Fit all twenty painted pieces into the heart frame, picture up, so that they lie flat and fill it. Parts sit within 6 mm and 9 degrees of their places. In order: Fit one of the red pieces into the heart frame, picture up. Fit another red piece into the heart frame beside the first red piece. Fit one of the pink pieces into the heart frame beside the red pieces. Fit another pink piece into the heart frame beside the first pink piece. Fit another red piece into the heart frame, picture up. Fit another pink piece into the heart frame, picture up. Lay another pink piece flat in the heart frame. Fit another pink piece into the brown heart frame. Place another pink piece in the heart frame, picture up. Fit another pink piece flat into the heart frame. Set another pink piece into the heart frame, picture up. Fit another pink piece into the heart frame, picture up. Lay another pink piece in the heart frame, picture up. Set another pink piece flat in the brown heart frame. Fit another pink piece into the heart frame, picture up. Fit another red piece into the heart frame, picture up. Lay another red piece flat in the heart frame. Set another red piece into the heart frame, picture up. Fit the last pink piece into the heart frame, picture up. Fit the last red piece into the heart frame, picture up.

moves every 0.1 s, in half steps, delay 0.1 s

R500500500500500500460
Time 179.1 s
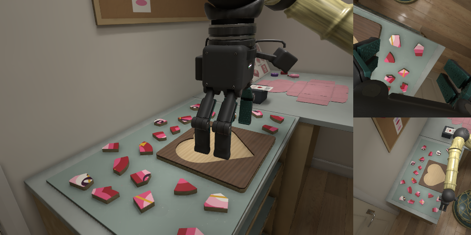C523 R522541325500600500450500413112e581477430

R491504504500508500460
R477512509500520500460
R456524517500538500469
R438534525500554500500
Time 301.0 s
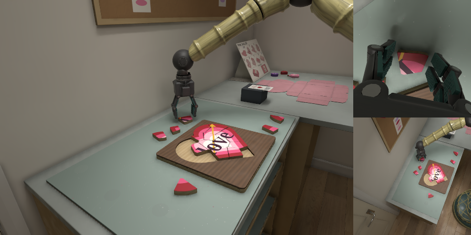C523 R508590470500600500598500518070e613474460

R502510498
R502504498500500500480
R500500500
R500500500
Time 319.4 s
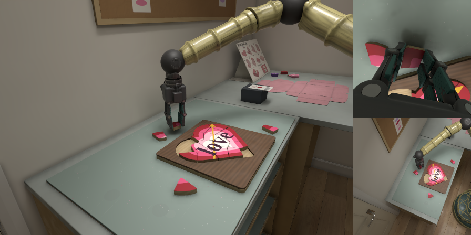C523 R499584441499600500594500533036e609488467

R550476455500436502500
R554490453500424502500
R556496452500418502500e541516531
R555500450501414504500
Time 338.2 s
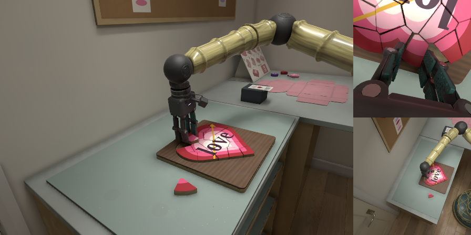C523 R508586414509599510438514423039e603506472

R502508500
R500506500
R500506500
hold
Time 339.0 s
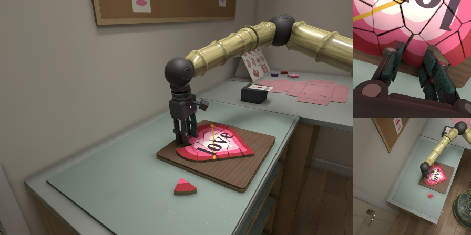C523 R508588414509599510438514423039e603507472

hold
hold
R500494500
R500484500
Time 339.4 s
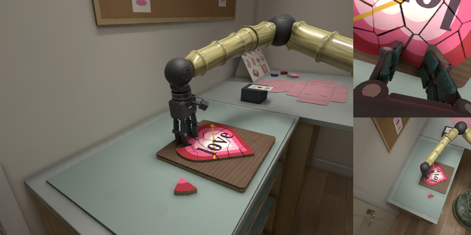C523 R508588414509599510438514423047e603507472

R498478482500496500500
R499480453500492500500
R498486427498486500500
R497492413494480501500
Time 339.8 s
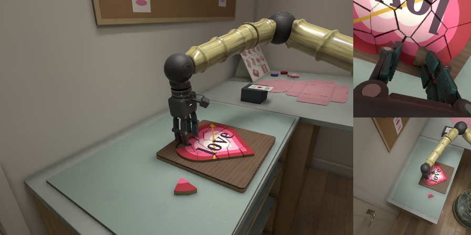C523 R508584410508599510440513421047e602505470

R496498407492474502512
R495502405492470502500e460512473
R495500405492468502500
R497500405493468504500
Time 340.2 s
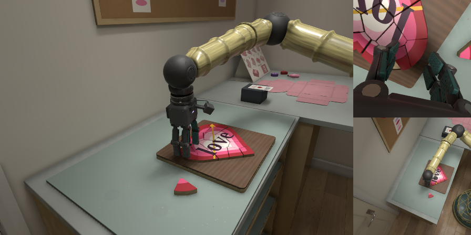C523 R507583387505600507459508409059e594505464

R498500409493468504500
R497502415493470504500
R496504427495474503500
R498508439495480503500
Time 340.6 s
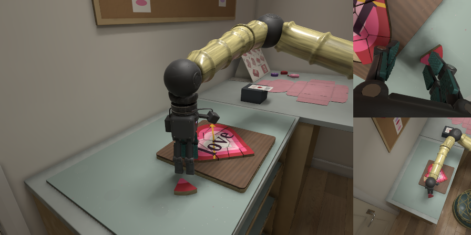C523 R506584368502600503481503402059e585507457

R499510453496484503500
R498514470498488502500
R499516484498492500500
R501512494498496500500
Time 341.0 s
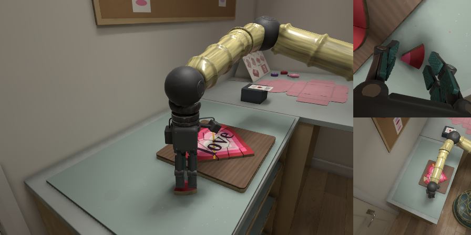C523 R506586359500600501492501400059e580508452

R500506498
hold
hold
hold
hold
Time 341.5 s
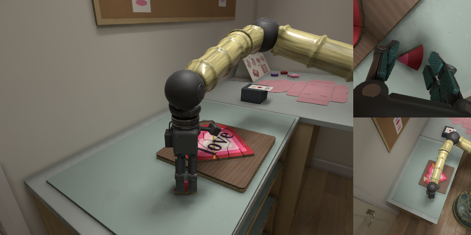C523 R506588358500600500493500400059e579510452

hold
R500508500
R500516500
R502518500
R502516498
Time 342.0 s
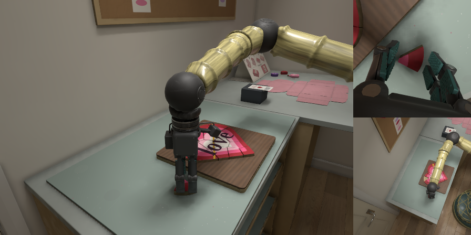C523 R506589359500600500493500400059e579511452

R500510498
R500504500500500500482
R500502500
hold
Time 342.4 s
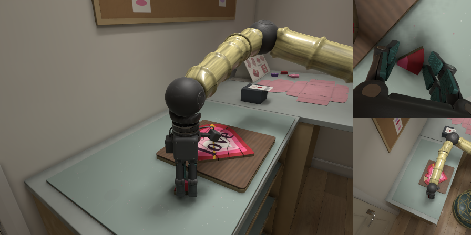C523 R506592358500600500493500400055e579512452

hold
R500498500500500500490
R500488500500500500490
R500472502500502500500
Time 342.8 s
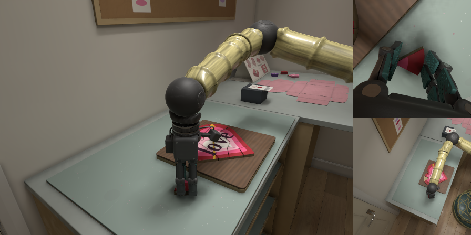C523 R506592358500600500493500400049e579512452

R500458510500514500500
R498452523500528498500
R496462540499546496500
R494476552499562496500
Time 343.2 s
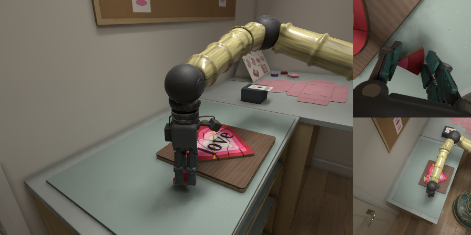C523 R506584361500600500482500402049e581507453

R494486560499574496500
R496492560499578494500
R496498560501582494500e527490521
R496498560503584493500e526490519
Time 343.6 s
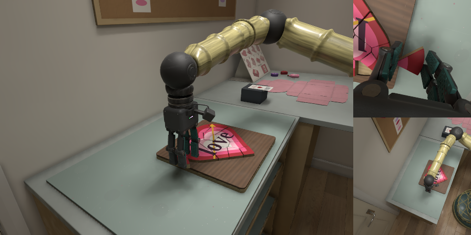C523 R505580372503600498441501420049e588503458

R496500560505582493500
R496500560505580495500
R494500562505578495500
R496500560503572493500
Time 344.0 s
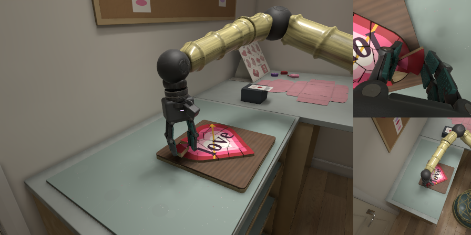C523 R503580387507600497403506478049e593500462

R495502556503562495500
R496504552503550495500
R497506537504536497500
R497508527504526497500
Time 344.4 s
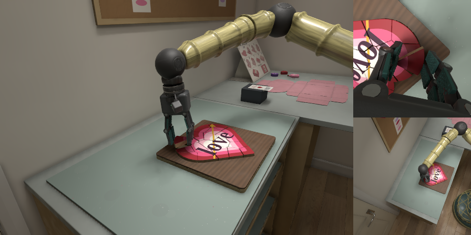C523 R502581400510599495404510525049e598498464

R499508515502516498500
R499508506
hold
hold
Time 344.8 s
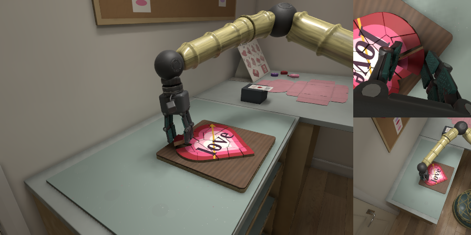C523 R502583404510599495408512538049e599498465

hold
R502502498502502500500
R502504498
R500506498502500500500
